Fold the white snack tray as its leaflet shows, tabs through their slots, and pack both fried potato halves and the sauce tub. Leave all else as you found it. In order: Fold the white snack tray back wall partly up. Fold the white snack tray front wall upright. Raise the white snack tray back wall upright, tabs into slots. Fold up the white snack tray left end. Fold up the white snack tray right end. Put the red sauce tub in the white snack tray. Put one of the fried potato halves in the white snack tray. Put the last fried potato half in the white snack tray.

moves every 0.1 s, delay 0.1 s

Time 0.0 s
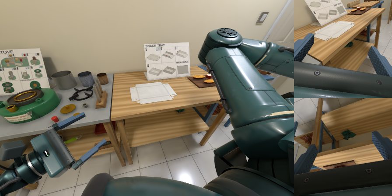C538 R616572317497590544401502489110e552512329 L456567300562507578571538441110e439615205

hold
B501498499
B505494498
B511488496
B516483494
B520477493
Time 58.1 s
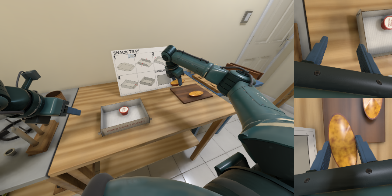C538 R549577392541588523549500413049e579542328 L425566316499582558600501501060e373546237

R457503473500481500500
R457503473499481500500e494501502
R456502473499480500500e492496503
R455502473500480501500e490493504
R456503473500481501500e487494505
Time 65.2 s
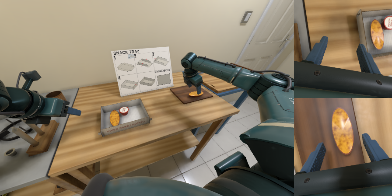C538 R577584383545588514531500405075e599540316 L425566316499582558600501501060e373547237

R508504503500501500497
R515509505500502500495
R517516504500502500500
R513520503500502500500
R507521502
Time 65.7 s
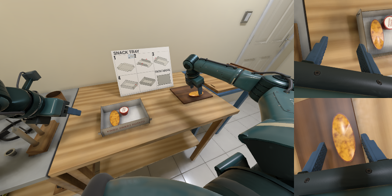C538 R582588384545588514529500404070e600541315 L425566316499582558600501501060e373547237

R503519501
R501512500
hold
hold
hold
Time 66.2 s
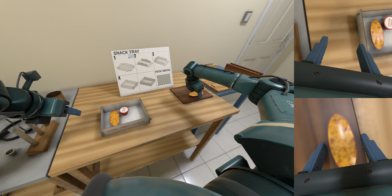C538 R584595385545588513528500404070e601543315 L425566316499582558600501501060e373547237

hold
R500500501500500500474
hold
hold
hold
hold
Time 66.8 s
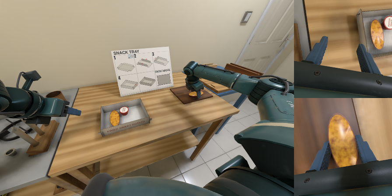C538 R584595385545588513528500404049e601543315 L425566316499582558600501501060e373547237

hold
R500500499500500500494
hold
R500500500
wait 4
R500488500
R499476500
R497465498
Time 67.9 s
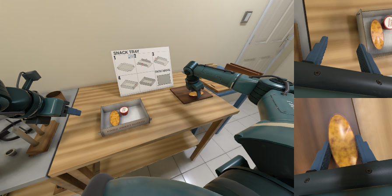C538 R584594385545588513528500404049e601543315 L425566316499582558600501501060e373547237

R492462496500499500500
R484470494500493500500
R475483491500486499500
R468494488500483499500e502495499
R463499485499482500500
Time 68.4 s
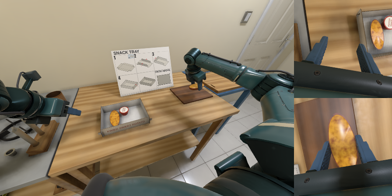C538 R578578382544588518537500407049e601539315 L425566316499582558600501501060e373547237

R461501484499482501500
R460502484500481500500
R460502485500481500500
R460502485500481500500
R460502484499482501500
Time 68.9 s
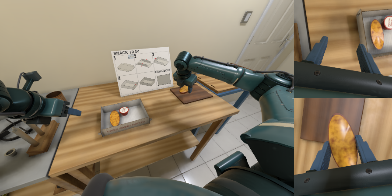C538 R557579374536588532566500425049e600539316 L425567316499582558600501501060e373547237

R460501484499482500500
R460501484500482500500e490498508
R460502484500481500500
R460502483500481500500
R459502483500481500500
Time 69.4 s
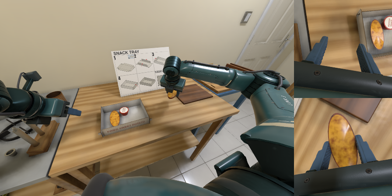C538 R536580366523588541588500452049e594539320 L425567316499582558600501501060e373547237

R459502483500481501500
R459501484500482501500
R459501483500482500500e479499511
R459501483500481500500e479499510
R460502483500481500500e478499510
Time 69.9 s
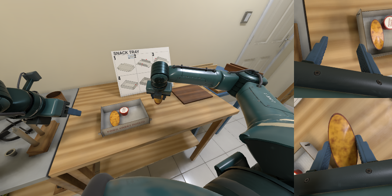C538 R514581357508588547599500484049e584540326 L425567316499582558600501501060e373547237

R460502483499481500500 L500500500
R459502482499481500500
R460500482500482501500
R463502483500483501500
R468501486500485500500
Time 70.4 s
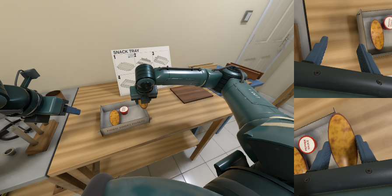C538 R493580348492588546598500518049e572539330 L425565316499582558600501501060e373546237

R480500492500491500500
R493500497
hold
hold
R500508500
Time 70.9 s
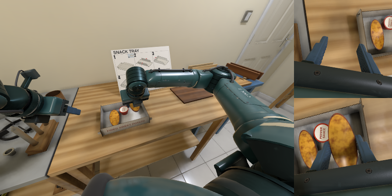C538 R484581344485588544595500532049e565540332 L425565316499582558600501501060e373546237

R500517500
R500525500
R500527500
R501524500
R500519500
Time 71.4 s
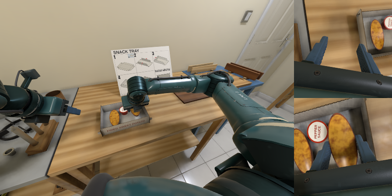C538 R484590344485588544595500532049e566545331 L425565316499582558600501501060e373546237

R500515500
R500512499
R500507499
hold
hold
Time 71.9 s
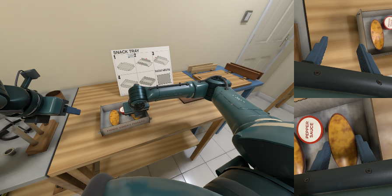C538 R484597344485588545595500532049e566549331 L425565316499582558600501501060e373546237

R500503500499500500513
hold
R500501500500500500500
hold
R500494500
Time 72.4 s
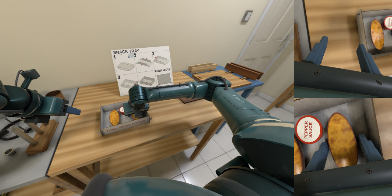C538 R484598344485588544595500532062e566549331 L425565316499582558600501501060e373546237

R500483500
R501470500e500482502
R501459501
R507456502500498500504
R516462503500493500500
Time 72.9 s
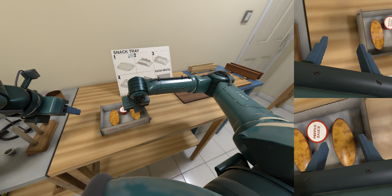C538 R484586344485588545595500532062e566543332 L425565316499582558600501501060e373546237

R527471506500488500508
R535479509500484500500
R540483509500483499506
R542484509500483499500
R538486508500484500503
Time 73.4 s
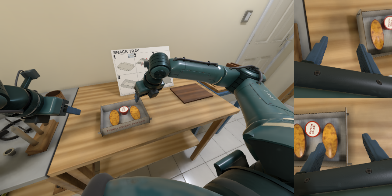C538 R499571347475588540585500552077e586537325 L425565316499582558600500501060e373546237

R531489507500486500500
R520493504500491500500
R509497502
hold
hold
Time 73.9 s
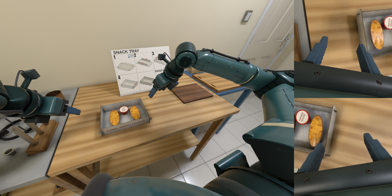C538 R512566350467588534573501568080e601537315 L425565316499582558600501501060e373546237

hold
hold
hold
hold
hold
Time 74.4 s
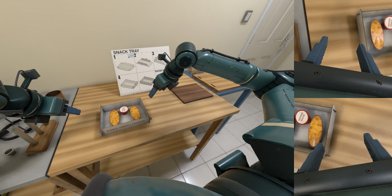C538 R512566350468588534574501568080e601537315 L425565316499582558600501501060e373546237

hold
hold
hold
hold
hold
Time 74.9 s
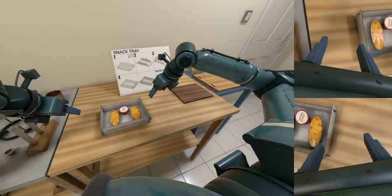C538 R512566350468588534574500568080e601537315 L425565316499582558600501501060e373546237

done
